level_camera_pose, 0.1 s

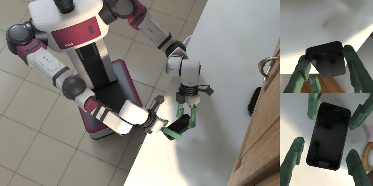R 21 1256 370, 63 77 -9, 50 -50 -71, 80. L 81 1258 411, -8 79 -60, 51 -49 -71, 63. Camera 1355, -7 92 38, 100 8 0
R505814343563577491550450429080 L520814353492579440551451429063

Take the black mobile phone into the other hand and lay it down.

R504813343563577491550450429100 L520814353492579439551451429054
